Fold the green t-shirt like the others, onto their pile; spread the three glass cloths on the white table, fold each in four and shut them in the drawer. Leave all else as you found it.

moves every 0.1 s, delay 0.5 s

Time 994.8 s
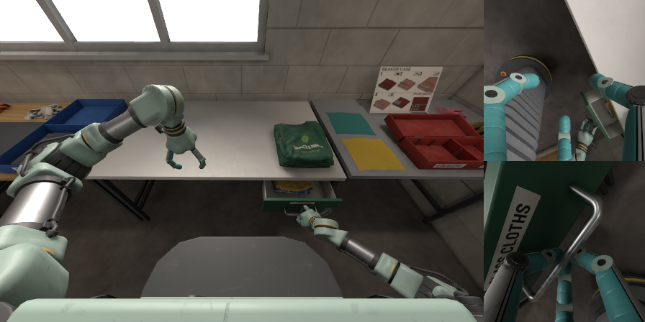C549 R576699334500581558500558419000t500490644i506504646m495503646e613621247 L454610346503600509500491600073t500545647i539478647m461478647e394572307 E500549

R499495523
R499495523
R499494523
R499495523
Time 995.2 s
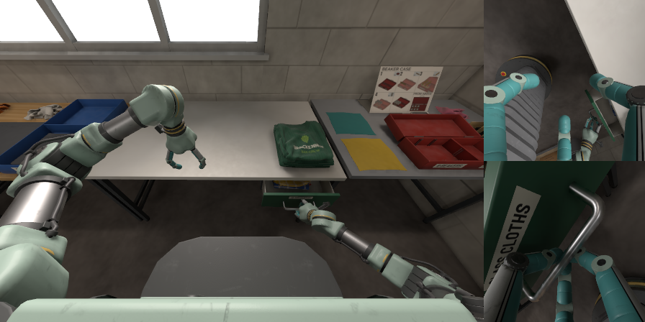C549 R576699342500581558500558419000t500490644i506504646m495503646e611621252 L454609346503600509500491600073t500545647i539478647m461478647e394572307 E500549

R499495523
R499494520
R499494515
R499495509
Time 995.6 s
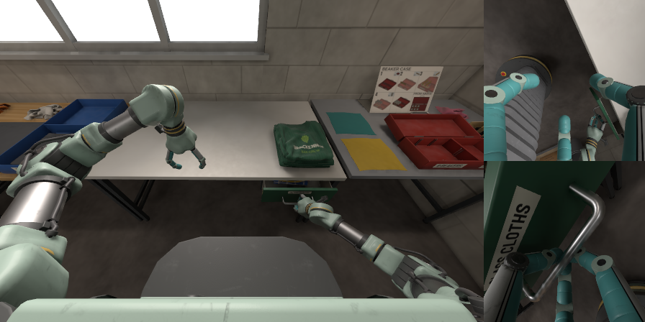C549 R576699350500581558500558419000t500490644i506503646m495503646e608621259 L454609346503600509500491600073t500545647i539478647m461478647e394572307 E500549

hold
hold
hold
R499495500
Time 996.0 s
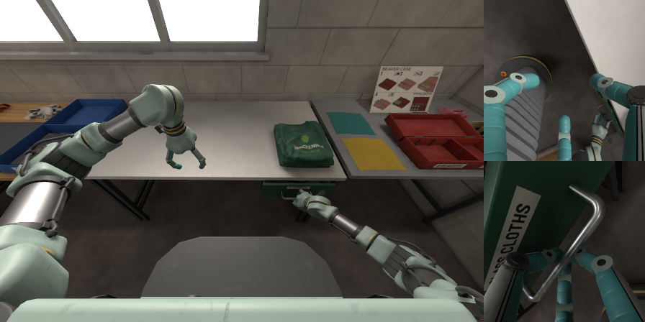C549 R576699356500581558500558419000t500490644i506504646m495503646e606621264 L454609346503600509500491600073t500545647i539478647m461478647e394572307 E500549

R499495501
R499495503
R499495504
R499495504
R499495504
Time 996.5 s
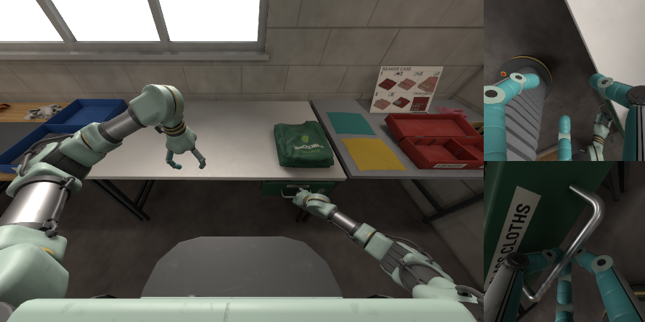C549 R576699358500581559500559419000t500490644i506504646m496503646e605621266 L454609346503600509500491600073t500545647i539478647m461478647e394572307 E500549

R499495504
R499495505
R499495505
R499496505
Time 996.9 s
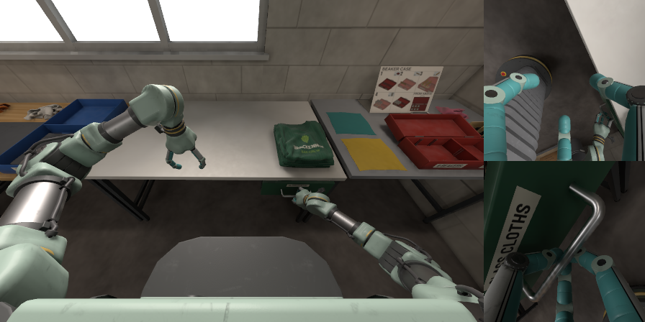C549 R576699359500581559500559419000t500490644i506504646m496503646e605621267 L454609346503600509500491600073t500545647i539478647m461478647e394572307 E500549

R499496504
R499496503
hold
hold
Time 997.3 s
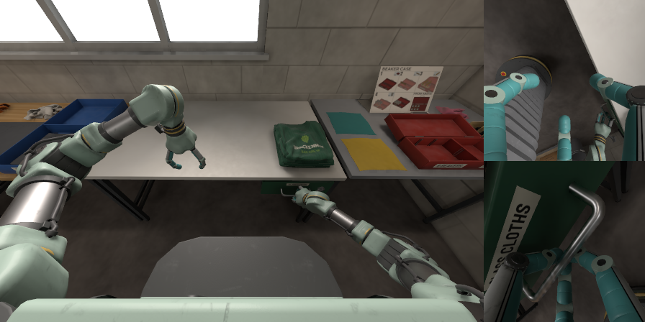C549 R576699361500581559500559419000t500490644i506504646m496503646e604621268 L454609346503600509500491600073t500545647i539478647m461478647e394572307 E500549

hold
hold
R498496500
R498496501
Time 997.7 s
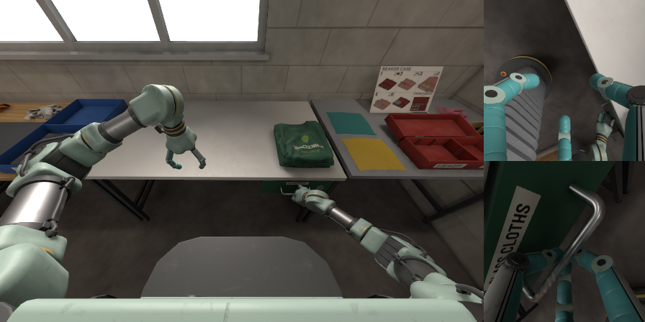C549 R576699362500581559500559419000t500490644i506503646m495503646e603620269 L454609346503600509500491600073t500545647i539478647m461478647e394572307 E500549

hold
hold
R499496500
hold
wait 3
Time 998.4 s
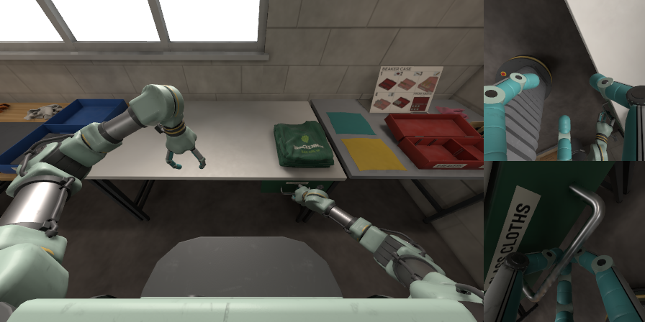C549 R576699363500581559500559419000t500490644i506503646m496503646e603620270 L454609346503600509500491600073t500545647i539478647m461478647e394572307 E500549

R498495501
hold
R498495502
hold
hold
R499495501
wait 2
R499495500t500509495i480488485m520487484
R499495499t500498499i495496493m505496493
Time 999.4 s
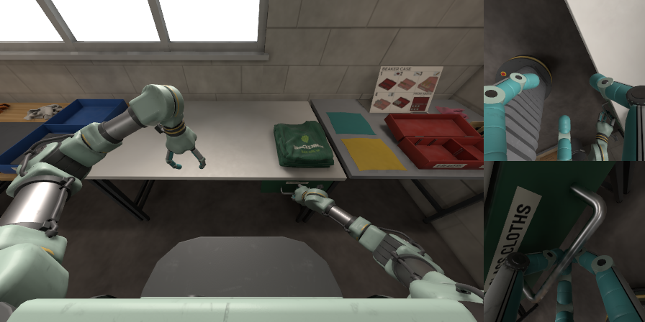C549 R576699364500581558500558419000t500491643i506504646m496503646e602620271 L454609346503600509500491600073t500545647i539478647m461478647e394572307 E500549

R499495498t500486502i512506499m487506499
R499495497t500482504i518509501m481510501
R499496496t500484504i518509502m481509502
R500498494t500492502i515506501m484506501
R500500494t500498500i508503500m493503500
R500500495i501500500m499500500
Ri497499500m503499500
R500500497
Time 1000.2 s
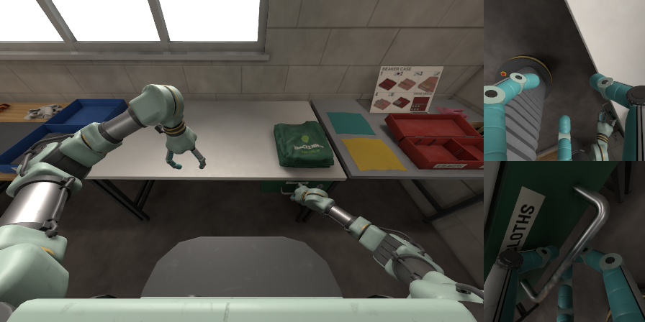C549 R576698364500581559500559419019t500480645i514510645m487510645e603620271 L454609346503600509500491600073t500545647i539478647m461478647e394572307 E500549

Ri498499500m502499500
R500499498
hold
hold
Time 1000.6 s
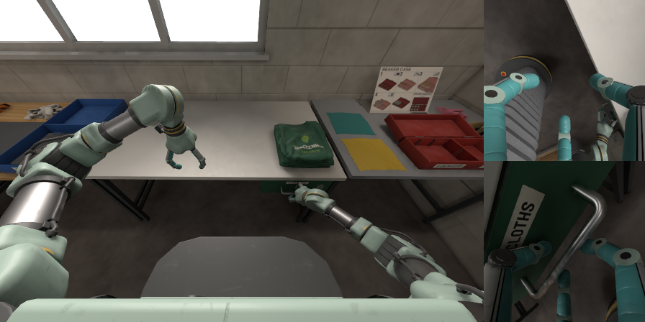C548 R576698363500581559500559419043t500473647i527515646m474515647e604620270 L454609346503600509500491600073t500545647i539478647m461478647e394572307 E500549

hold
hold
hold
R500497498
R500494496
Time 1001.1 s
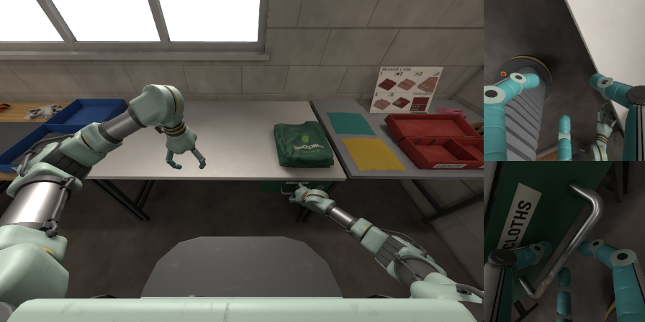C549 R576698362500581559500559419039t500473647i524514646m477514647e604620270 L454609346503600509500491600073t500545647i539478647m461478647e394572307 E500549

R500491494
R500489492
R499488491
R499488491
R500487491
R500487491
R500487491
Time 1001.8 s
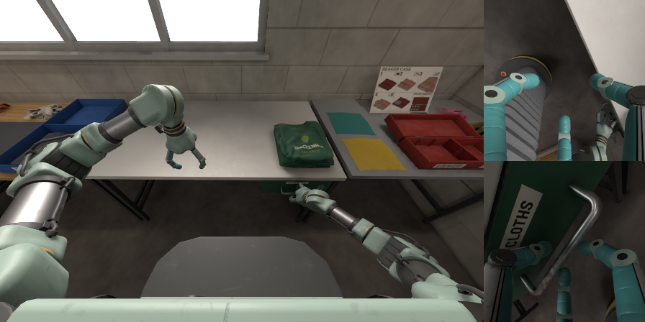C549 R576697361500581559500559419039t500473647i524514646m477514647e605620269 L454609346503600509500491600073t500545647i539478647m461478647e394572307 E500549

R499487491e504499494
R500487491
R499487491
R500489492
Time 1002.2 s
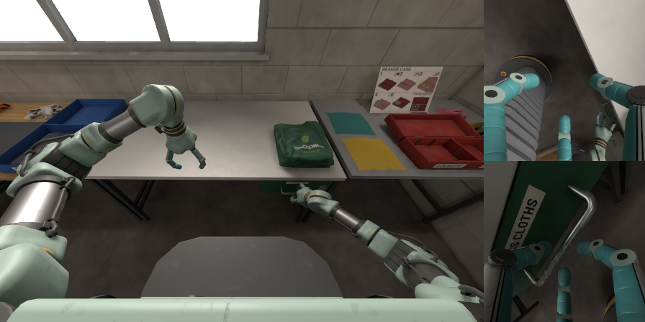C549 R576693359500581559500559419039t500473647i524514646m477514647e608619266 L454609346503600509500491600073t500545647i539478647m461478647e394572307 E500549

R500492493
R500494496
hold
hold
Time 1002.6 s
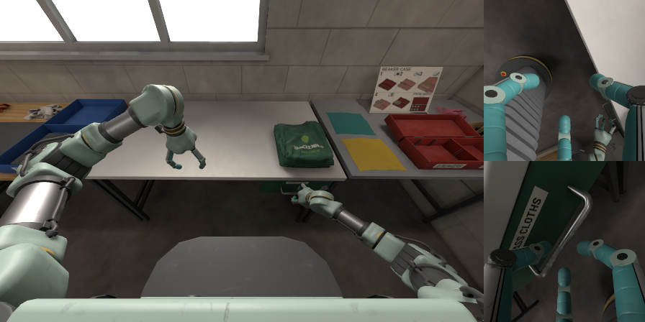C549 R576689356500581559500559419039t500473647i524514646m477514647e610618264 L454610346503600509500491600073t500545647i539478647m461478647e394572307 E500549

hold
hold
R499493495498500500500t500491500i507504500m493504500
R498487491496500500500t500483500i515508500m485508500
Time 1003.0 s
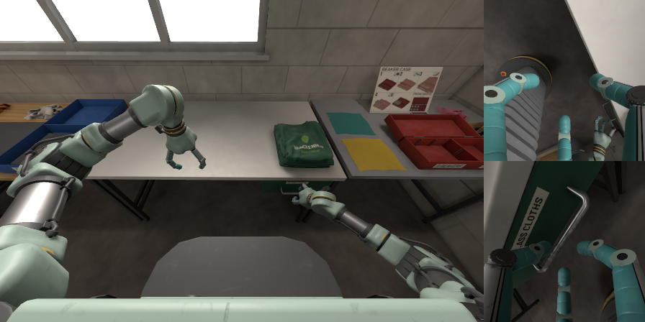C548 R576687355500581559500559419039t500473647i524514646m477514647e611617263 L454610346503600509500491600073t500545647i539478647m461478647e394572307 E500549

R496477486492500500500t500476500i521512500m479512500
R493470483490500500500t500474500i523514500m476514500
R491465481489500500500t500476500i522513500m478513500
R489464481488500500500
R488463482488500500500
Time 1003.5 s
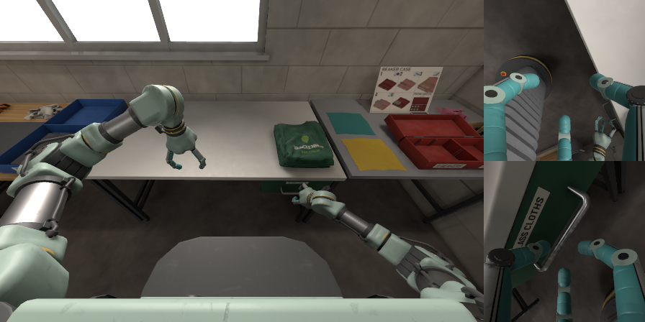C549 R576686354500582557500557418053t500465647i529517647m471517647e612617263 L454610346503600509500491600073t500545647i539478647m461478647e394572307 E500549

R487462483487500500500
R486461484486500500500
R485461486486500500500
R484462487487500500500
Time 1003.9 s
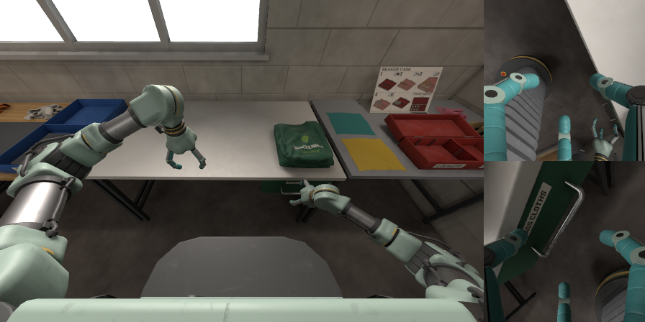C548 R574677349500587549500549413108t500437647i553531647m447531647e615613264 L454610346503600509500491600073t500545647i539478647m461478647e394572307 E500549

R484463488488500500500e494487528
R485468490489500500500
R488474492492500500500
R492483495495500499500
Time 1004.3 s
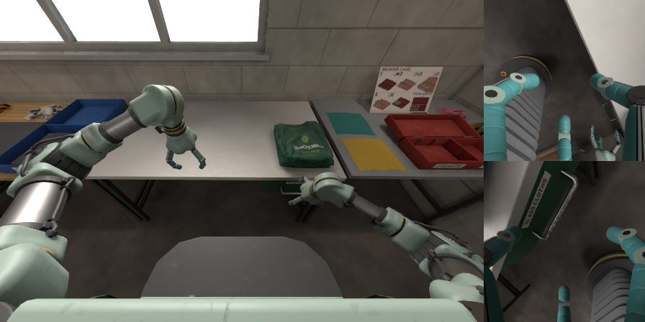C548 R569664342500594535500535406117t500433647i558533647m443533647e618607271 L454610346503600509500491600073t500545647i539478647m461478647e394572307 E500549

hold
hold
R500498499499500500500
hold
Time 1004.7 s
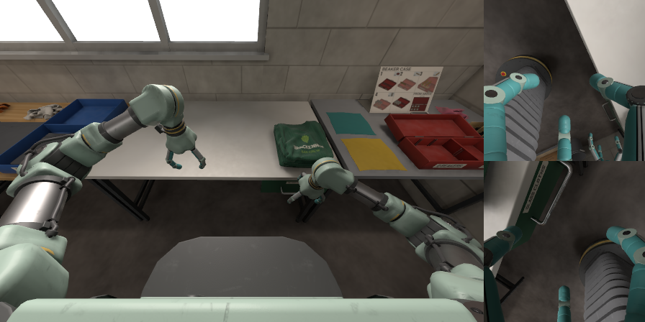C549 R565655339500597524500524403117t500433647i558533647m443533647e617603277 L454609346503600509500491600073t500545647i539478647m461478647e394572307 E500549

hold
hold
hold
hold
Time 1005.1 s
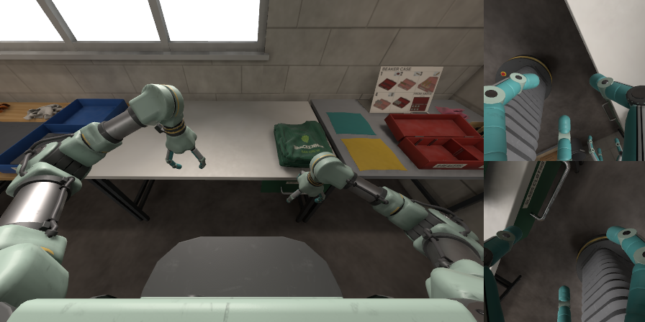C549 R563652338501598521500521402117t500433647i558533647m443533647e616601280 L454609346503600509500491600073t500545647i539478647m461478647e394572307 E500549

hold
hold
hold
hold
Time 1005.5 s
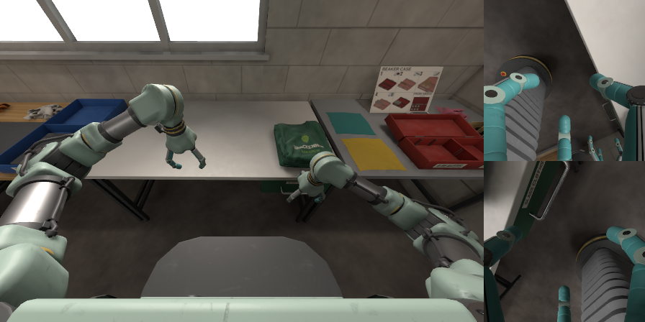C549 R564652338501598520500520402117t500433647i558533647m443533647e616601280 L454609346503600509500491600073t500545647i539478647m461478647e394572307 E500549

hold
hold
hold
hold
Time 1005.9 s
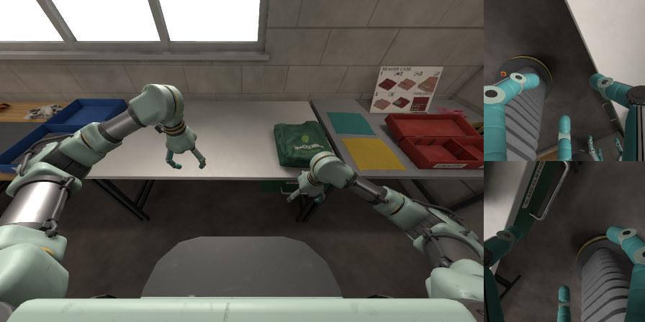C549 R564652338501598520500520402117t500433647i558533647m443533647e616601280 L454609346503600509500491600073t500545647i539478647m461478647e394572307 E500549

hold
hold
hold
hold
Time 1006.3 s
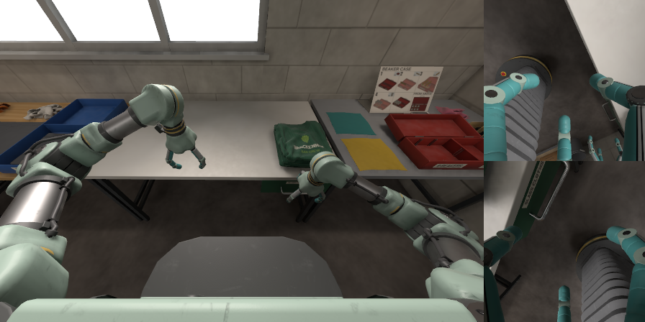C549 R564652338501598520500520402117t500433647i558533647m443533647e616601280 L454609346503600509500491600073t500545647i539478647m461478647e394572307 E500549

done
